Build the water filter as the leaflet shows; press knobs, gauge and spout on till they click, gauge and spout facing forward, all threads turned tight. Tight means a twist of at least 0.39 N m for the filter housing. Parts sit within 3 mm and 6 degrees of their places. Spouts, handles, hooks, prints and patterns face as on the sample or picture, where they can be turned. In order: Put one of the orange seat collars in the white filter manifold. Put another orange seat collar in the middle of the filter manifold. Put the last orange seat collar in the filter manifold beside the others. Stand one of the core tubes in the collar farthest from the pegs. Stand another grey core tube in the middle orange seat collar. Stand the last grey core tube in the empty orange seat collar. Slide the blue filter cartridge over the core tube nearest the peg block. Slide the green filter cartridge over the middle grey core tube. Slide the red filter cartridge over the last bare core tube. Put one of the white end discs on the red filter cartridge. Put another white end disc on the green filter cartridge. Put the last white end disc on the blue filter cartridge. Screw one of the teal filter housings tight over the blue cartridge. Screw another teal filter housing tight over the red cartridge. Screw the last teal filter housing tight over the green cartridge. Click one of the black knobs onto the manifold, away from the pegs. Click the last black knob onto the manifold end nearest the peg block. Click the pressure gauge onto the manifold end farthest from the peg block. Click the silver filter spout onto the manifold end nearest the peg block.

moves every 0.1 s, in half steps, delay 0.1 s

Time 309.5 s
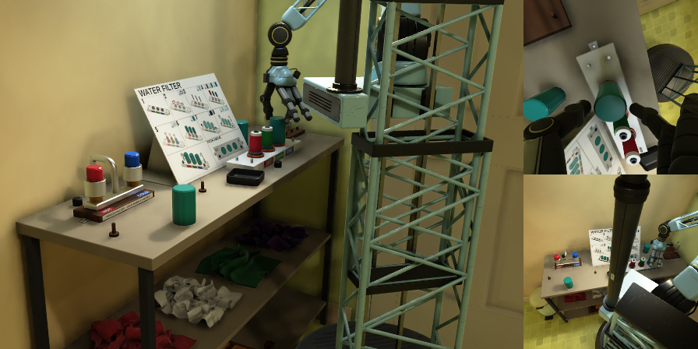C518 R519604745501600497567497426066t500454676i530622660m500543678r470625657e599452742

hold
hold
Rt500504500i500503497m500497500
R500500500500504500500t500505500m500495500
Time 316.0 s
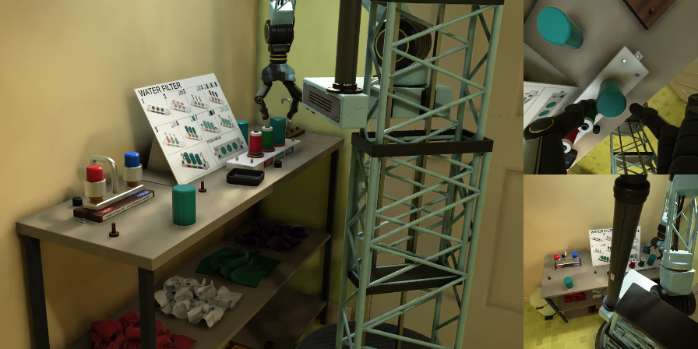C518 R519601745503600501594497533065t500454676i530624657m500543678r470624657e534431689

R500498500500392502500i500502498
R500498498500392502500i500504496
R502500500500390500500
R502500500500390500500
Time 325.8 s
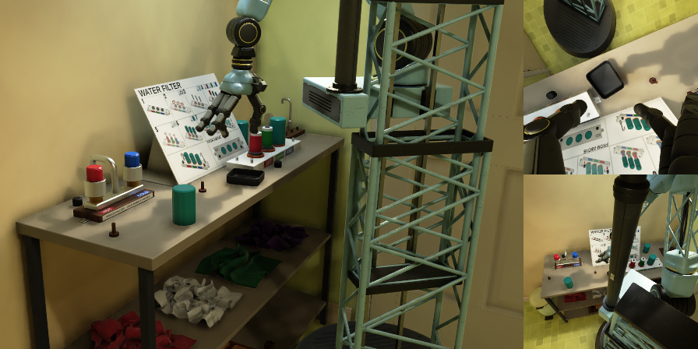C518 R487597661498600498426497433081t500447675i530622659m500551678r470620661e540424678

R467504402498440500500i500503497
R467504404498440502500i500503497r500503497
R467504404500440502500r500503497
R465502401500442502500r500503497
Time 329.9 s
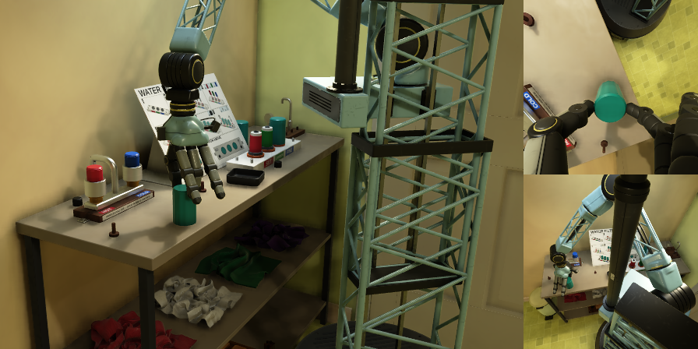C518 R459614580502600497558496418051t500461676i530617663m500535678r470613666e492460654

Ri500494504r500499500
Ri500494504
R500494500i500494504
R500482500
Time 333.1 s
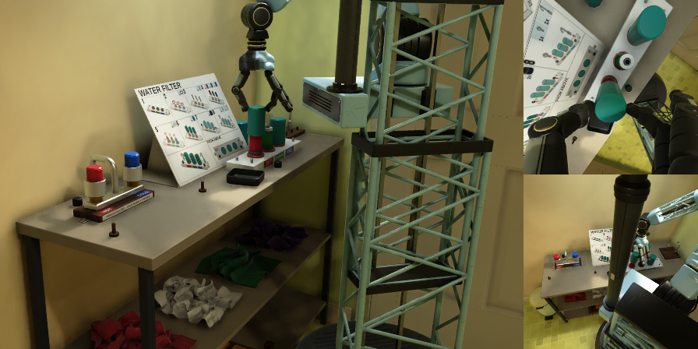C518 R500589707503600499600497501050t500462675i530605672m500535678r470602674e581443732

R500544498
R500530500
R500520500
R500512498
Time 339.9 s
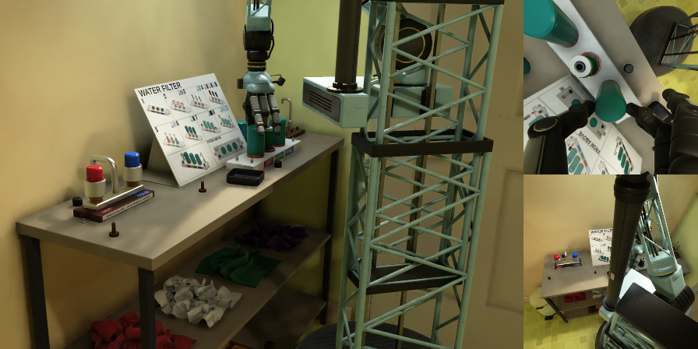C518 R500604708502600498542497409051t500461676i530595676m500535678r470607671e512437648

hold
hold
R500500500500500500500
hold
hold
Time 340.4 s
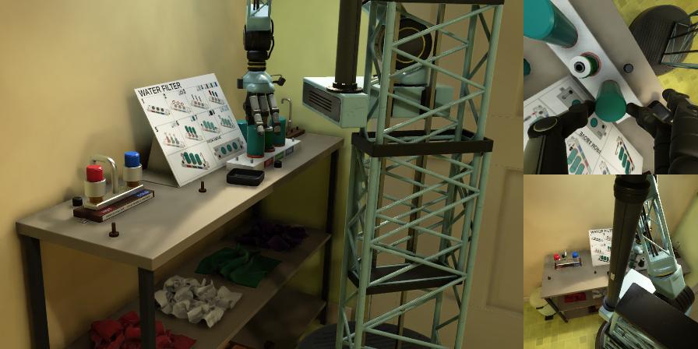C518 R500604708502600498540497409051t500461676i530595676m500536678r470607671e512437648

hold
R500500500500500500500t500515497m500478494
R500502498500502500500t500507499m500490498
R500502498500504500500t500499500m500500501
R500500498500500500500m500501500
R500494500498480500500
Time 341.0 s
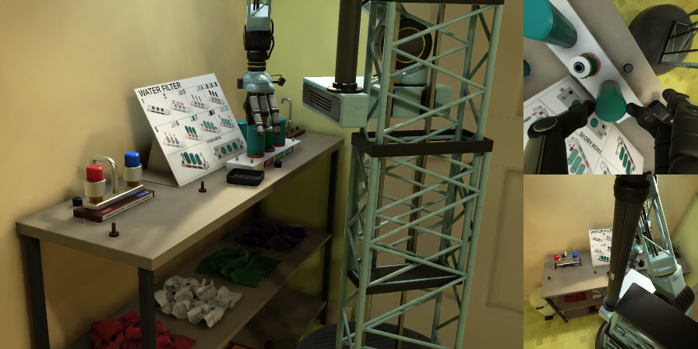C518 R500604708502600498539497408053t500460676i530595676m500536678r470607671e512437647

R500486500500456500500t500499500m500500499
R502486500500426500500t500499500m500501500
R502490498500404500500t500495500i500505497m500506500r500503498
R500496500500394500500i500516491r500508495
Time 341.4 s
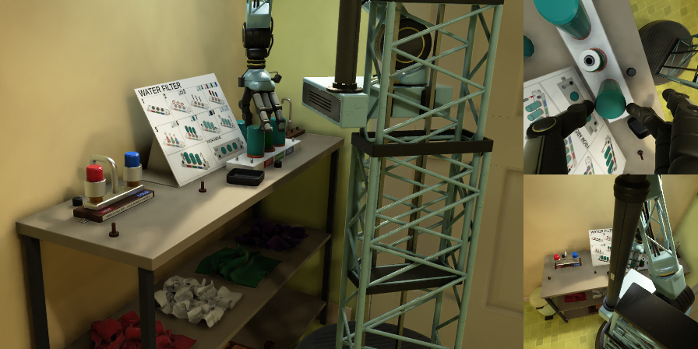C518 R500602708503600498566497425055t500459676i530595676m500537678r470607671e515434650

R500498500500394500500i500517491r500507495
R500498500500394500500i500521487r500512491
R500498500500394500500i500515489
R500500500500394500500i500510492r500509493
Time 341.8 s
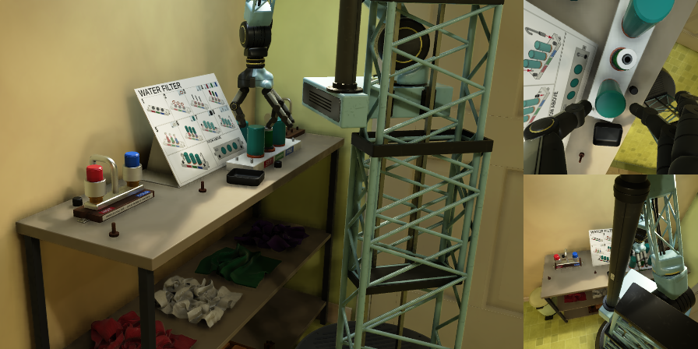C518 R500601708504600500600496494065t500455676i530614666m500543678r470614666e522430657

R500500500500394500500r500505496
R502500500498394500500i500505496r500505495
R502498500498394502500i500504496
R500498500500394502500i500502498r500503497
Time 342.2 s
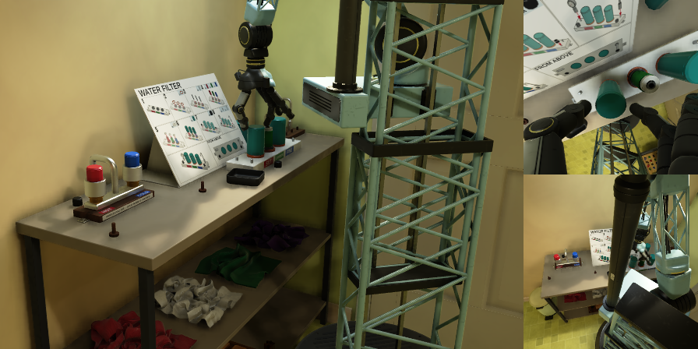C518 R500601708503600503574496568065t500455676i530622659m500543678r470622659e528427665

R502500498500394500500i500501499r500503497
R500500498500394500500r500503497
R500500500498394500500r500503497
R502498502498394500500r500503497
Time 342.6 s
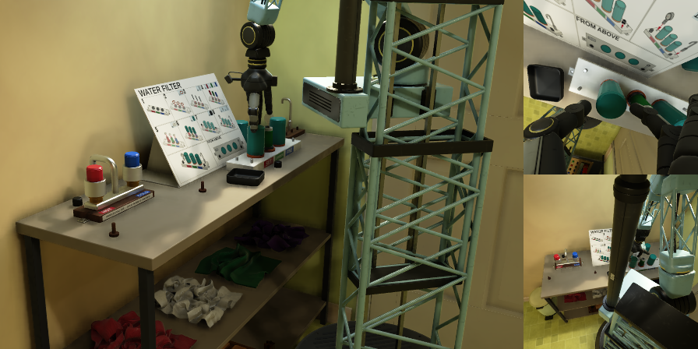C518 R500601707500600504503496600066t500455676i530625657m500543678r470620661e534425674

R502500502500394500500r500503497
R502500500500396500500r500503497
R502500500498396500500r500506494
R502500500498394500500
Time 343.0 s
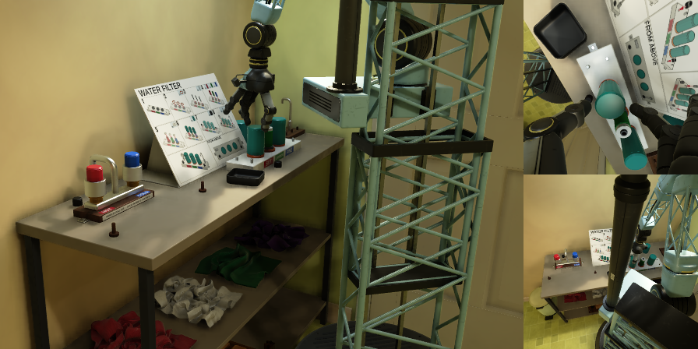C518 R500601708498600503430497572066t500455676i530625657m500543678r470618663e541425683

R500500502498394500500
R500500500500394500500
R500500502500394500500
R502504500498394500500
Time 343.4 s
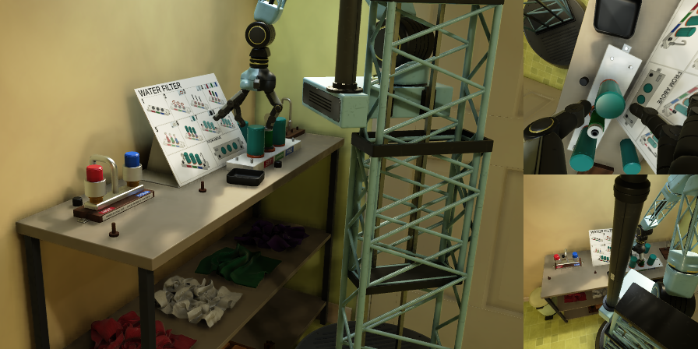C518 R500601707497600500400497500066t500455676i530625657m500543678r470619662e547426694

R500510500498398500500
R500516500500418500500
R500518500500440502500
R500512500500468502500
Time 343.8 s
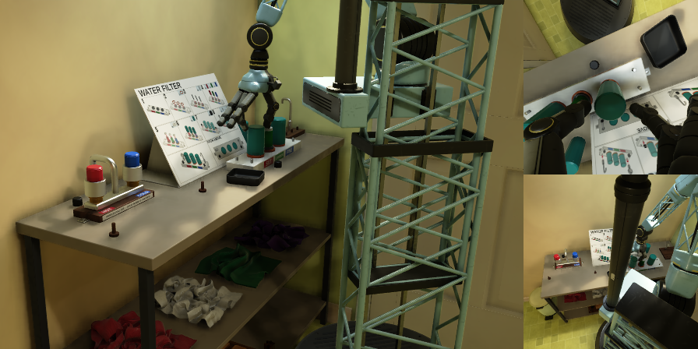C518 R500603707498600498426497433066t500455676i530625657m500543678r470619662e552429704

hold
hold
hold
hold
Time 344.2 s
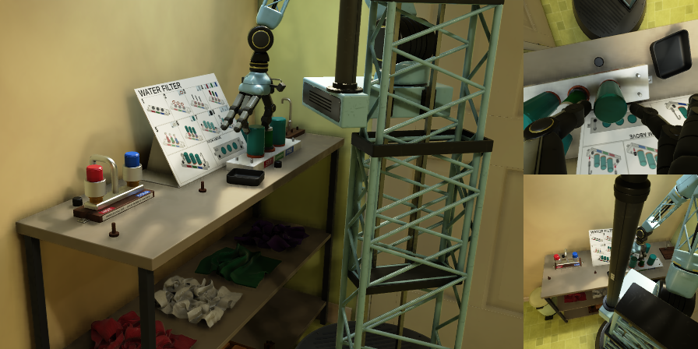C518 R500604707498600497436496423066t500455676i530625657m500543678r470619662e552431707

R502500500500502498500t500502500m500498500
R500500498500504498500t500505500m500495500
R500500498500504500500
R502500500500504500500t500505500m500495500
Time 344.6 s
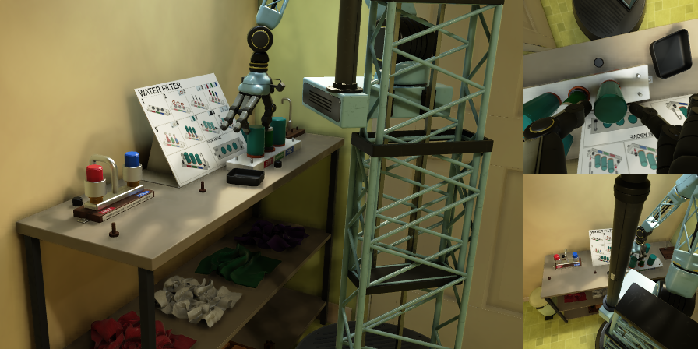C518 R500605707498600498435497424063t500456676i530625657m500542678r470619662e552431706

R502500500500506500500t500499500m500495500
R500500500500510500500t500499500m500495500
R500500500500526500500t500504499m500495499r500505495
R500500500500546500500t500511498i500495505m500487497r500502498
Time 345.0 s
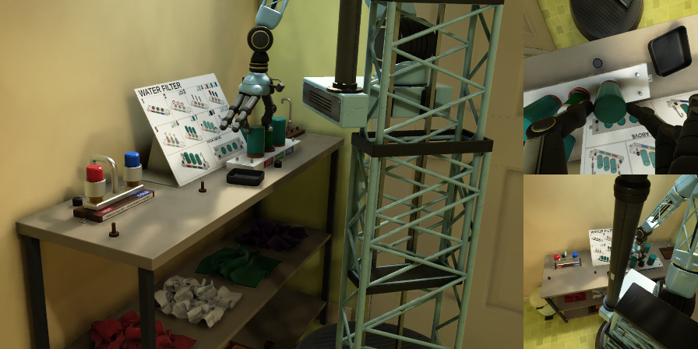C518 R500605707498600498431497428056t500457676i530625657m500537678r470619662e551431706

R500500500500572500500t500516497i500493506m500478494r500498501
R500498500500594500500t500516497i500493506m500477494r500495504
R500498500500606500500t500516497i500492506m500476493r500495504
R500498500500608500500i500492506r500497502
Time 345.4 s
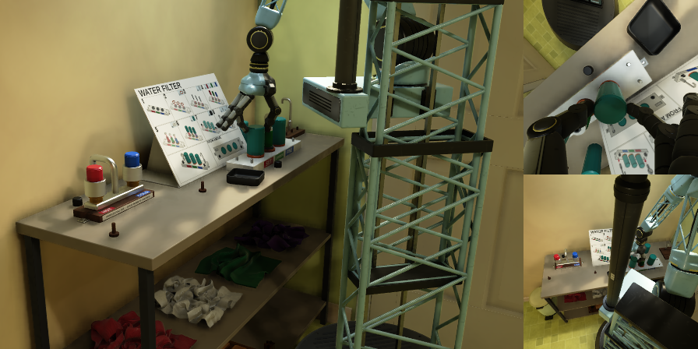C518 R500605707498600498408497461052t500460675i530620661m500536678r470615666e547429699

R500498500500606500500i500492506m500476493r500497502
R500498500500606500500i500492505
R500498500502606500500i500492505r500497502
R502498500502606500500
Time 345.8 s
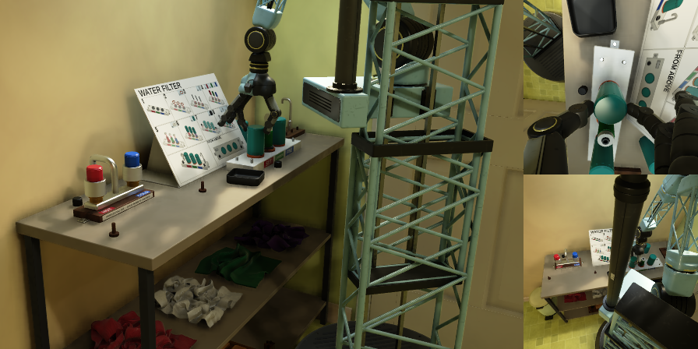C518 R500605708497600500408498539051t500461675i530611668m500535678r470609669e541427690

R502498500500606500500i500494503
R502500500500606500500
R502500500500606498500i500495502
R502498498500606498500t500516496i500495502
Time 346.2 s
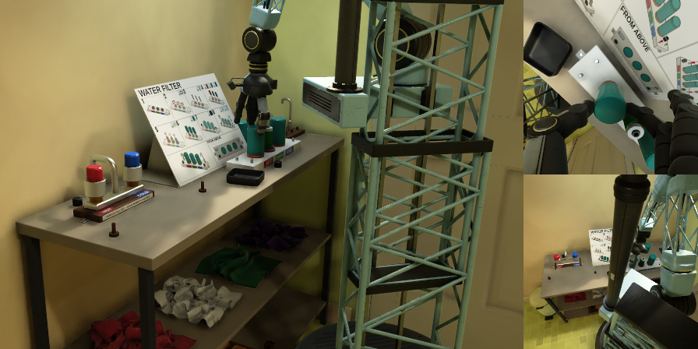C518 R500605708499600502464498593051t500461676i530602673m500535678r470607671e534427680

R502500500500606500500
R502500498502604500500i500496502
R502498498502604498500
R502500498500606498500
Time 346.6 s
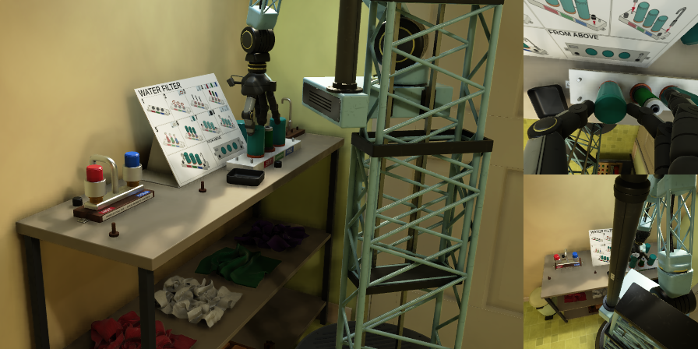C518 R500605708501600502550498587051t500461676i530596675m500536678r470607671e528429671

R502500498500606500500
R502498498500606500500
R502500498500606500500
R502500498500606498500
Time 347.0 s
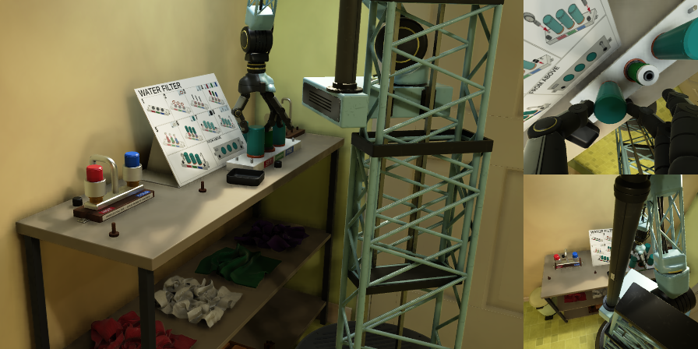C518 R500605708503600501597497525051t500461675i530595676m500536678r470607671e521431662

R502498498500606498500
R500500498500606500500
R500500498500606500500
R500500498500602500500
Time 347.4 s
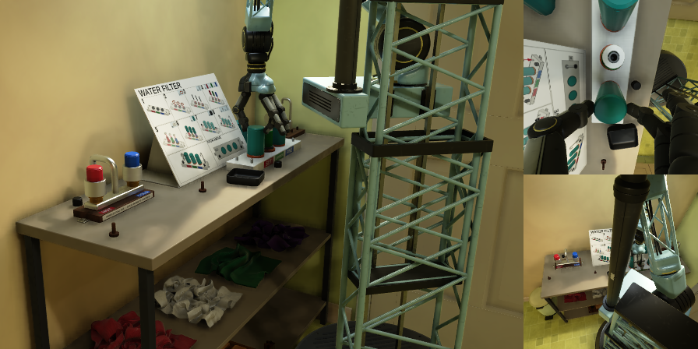C518 R501605708502600499585497448051t500461675i530595676m500536678r470607671e515435654

R500500498500584498500
R500500498500560498500
R500500498500530500500
R500498498500510500500
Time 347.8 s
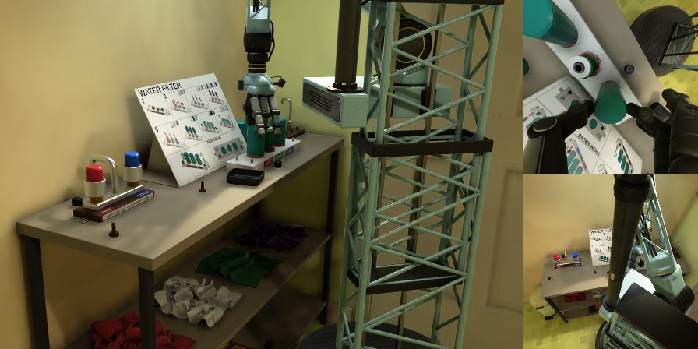C518 R501605708502600498538497408051t500461675i530595676m500535678r470607671e510439646

hold
hold
R500500498500500500500t500512498m500482496
R500500498500504500500t500504499m500494499
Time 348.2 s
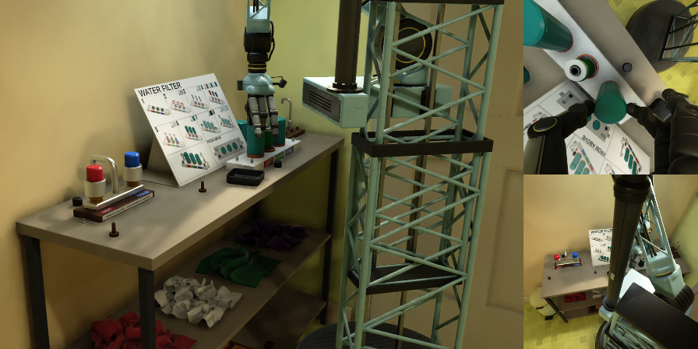C518 R501605708502600498533498406051t500461675i530595676m500535678r470607671e510439646

R500500498500504500500t500499500m500501500
R500498498498500500500
R500490500498478500500m500501500
R500484500500454500500t500500499m500501500
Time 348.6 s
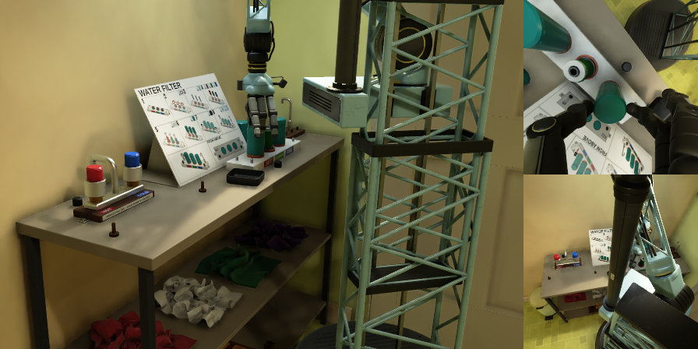C518 R501605708502600498531497405055t500459676i530595676m500537678r470607671e510439646

R500482500500424500500t500498500m500503500
R502484500500402500500t500494500i500510495m500507500r500506496
R500490502500392500500i500517491m500506500r500510493
R500496500500392500500t500497500i500520488r500513490
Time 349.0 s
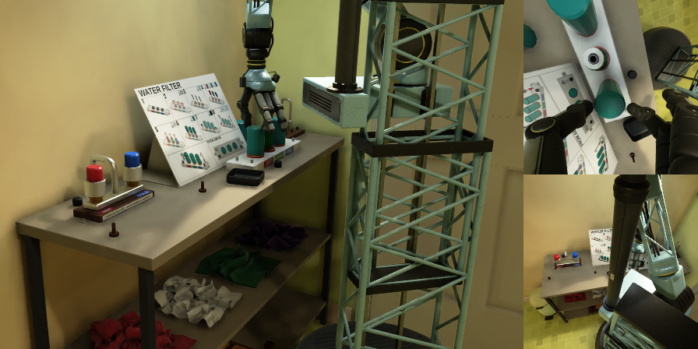C518 R500602708503600498567497426058t500458675i530595676m500539678r470607671e516434649

R500500498500392500500i500516489r500510492
R500500500500392500500i500513490r500508493
R502500500500392500500i500509492r500505496
R500498500498392500500i500506495r500505496
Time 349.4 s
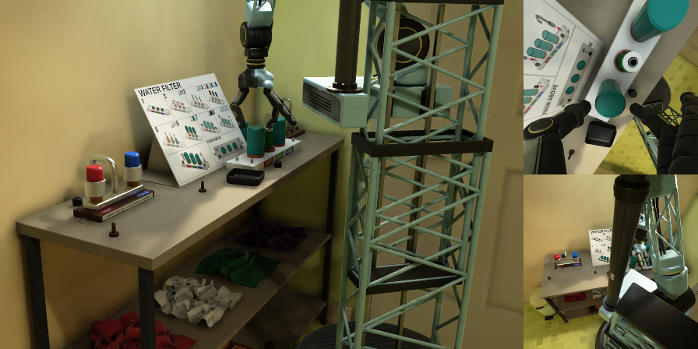C518 R500601708503600501600496508066t500454676i530618662m500544678r470620661e522430658

R500498500498392500500
R500500500500392502500
R502500498500392502500r500502498
R502498500500394500500
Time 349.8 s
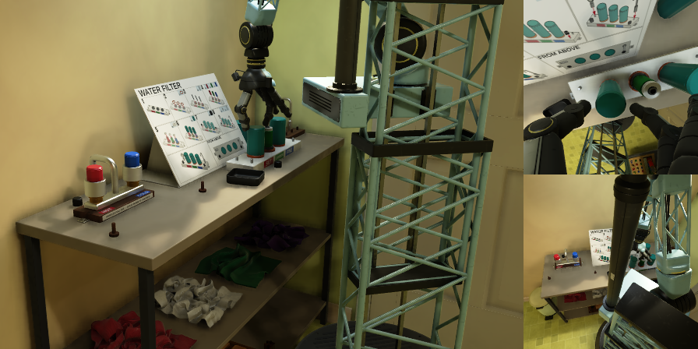C518 R500601708502600503563497578067t500454676i530624657m500544678r470623659e529427667

R502500500500394500500
R500500500498392500500
R502498500498392500500r500503497
R500498500500392500500
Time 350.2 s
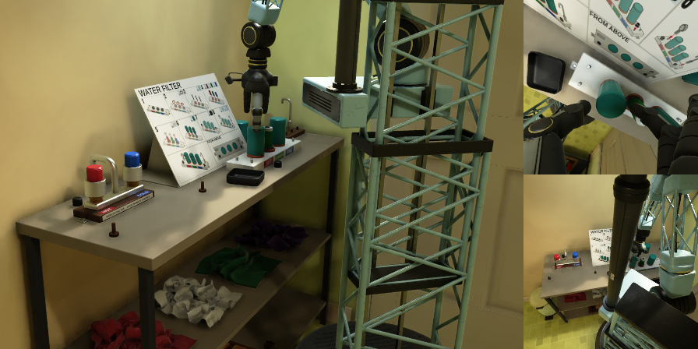C518 R500601708500600503487497599067t500454676i530624657m500544678r470623659e535425676

R500500500500392500500
R500500500498394500500
R502500502498394500500
R502500502498392502500
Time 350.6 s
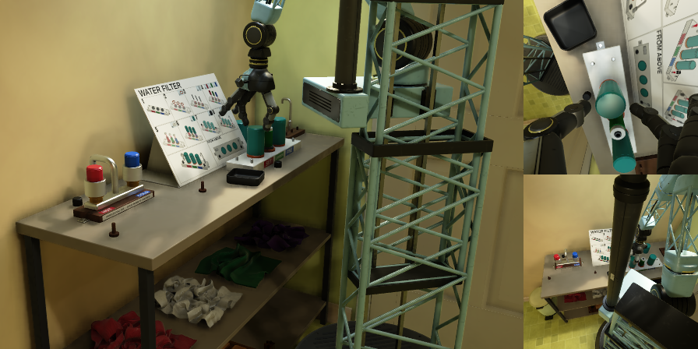C518 R500601707498600502419498558067t500454676i530624657m500544678r470622659e541425685

R500500500500392502500
R500500502500394500500
R500506500500394500500
R500512500498396500500
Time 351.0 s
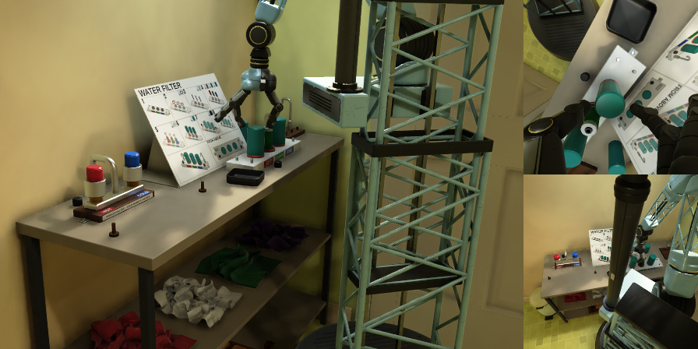C518 R500601707497600499402497481067t500454676i530624657m500544678r470622659e548426695

R502518500498414500500
R502518500500438500500
R500512500500468500500
hold
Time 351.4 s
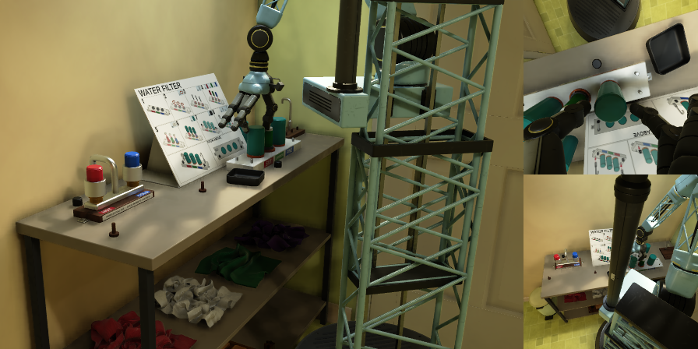C518 R500604707498600497433497426067t500454676i530624657m500544678r470622659e551430705

hold
hold
R500500498t500502500m500498500r500502498
R500500498500504500500t500505500m500495500
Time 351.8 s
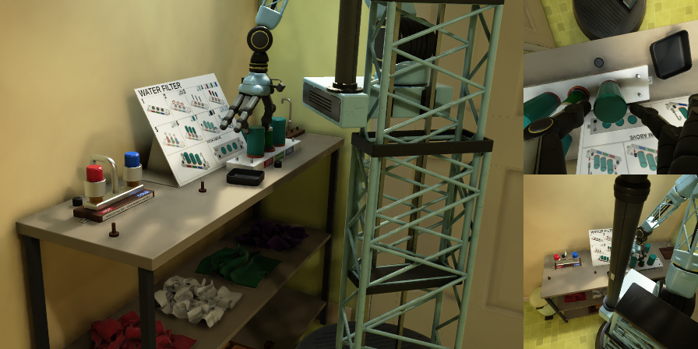C518 R500605707498600497436497423067t500454676i530624657m500544678r470622659e551431706

R502500500500506500500
R502500500500506500500t500505500m500495500
R500500500t500505500m500495500
R500500500500508500500t500505500m500495500
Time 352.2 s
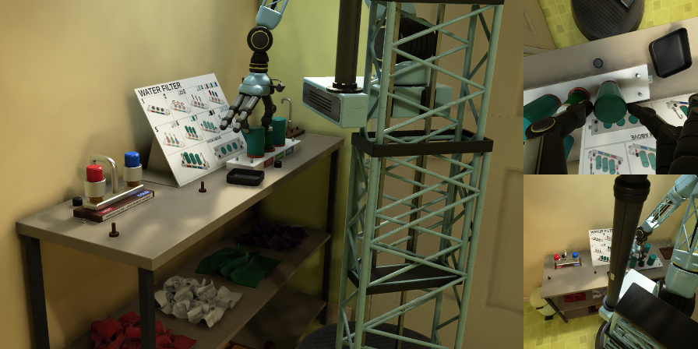C518 R500605707498600497433497426058t500458676i530624657m500539678r470621660e551431706

R500500500500526500500t500502500m500496499
R500500498500546500500t500507499i500495504m500487497r500500499
R500500498500574500500t500513497i500493506m500478494r500497503
R500500500500596500500t500516496i500492506m500476493r500493505
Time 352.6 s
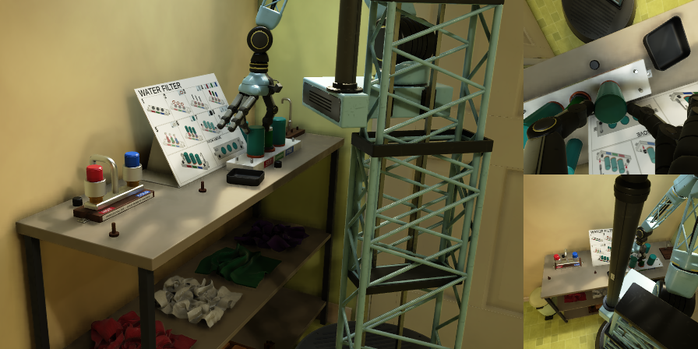C518 R500605707498600497421497439054t500459676i530623658m500537678r470621661e549430703

R500500500500606500500t500517496i500492506m500476493r500493505
R500500500500606500500i500492506r500492505
R500500500502606500500i500492505r500492505
R500500500502606500500i500492505r500492505
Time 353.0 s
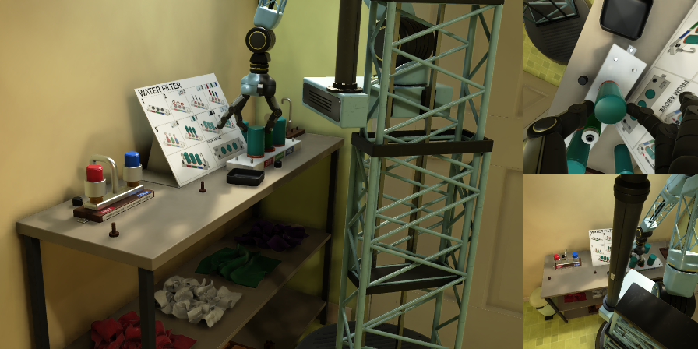C518 R500605708497600499401497510052t500461675i530613666m500536678r470612667e543428694

R500498500500606500500i500492505r500492505
R500500500500606500500i500492505r500492505
R500500500500606500500i500492505r500494503
R502498500500606500500i500492504
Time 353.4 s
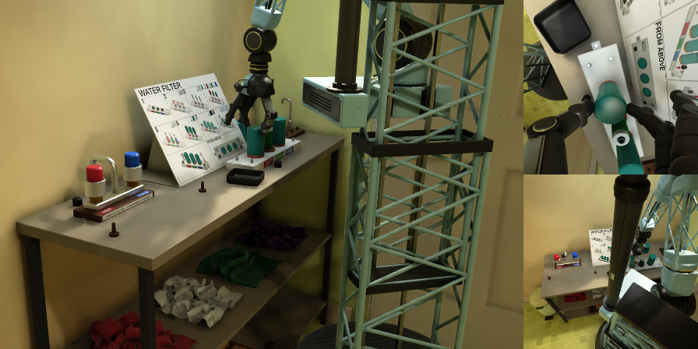C518 R500605708498600502438497578052t500461675i530604672m500536678r470602673e536427684

R502500500500606498500
R502500498500606498500r500497501
R502500498500606500500
R502500498500606500500i500498501r500497501
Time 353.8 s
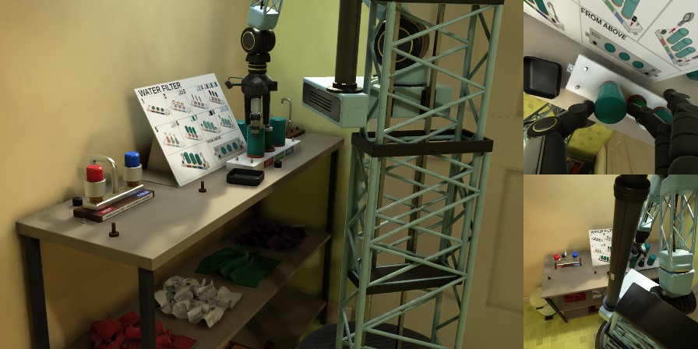C518 R500605708500600502503498600052t500461675i530596676m500536678r470598675e530428675

R502500498500606498500
R502500498500606498500
R502500498500606500500
R502500498500604500500
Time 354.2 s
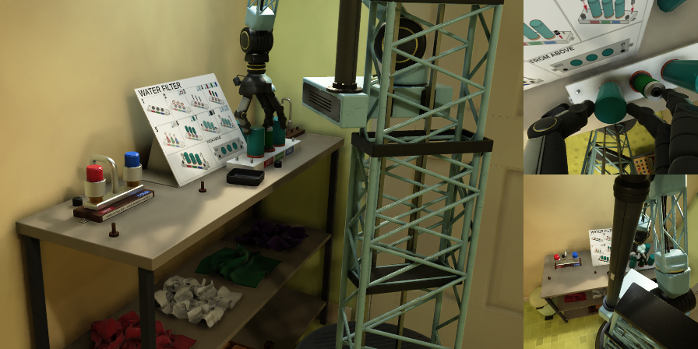C518 R500605708503600502580497560052t500461675i530595676m500536678r470595676e523430666

R502500498500604500500
R502500498500606498500
R502500498500606498500
R500500498500606500500
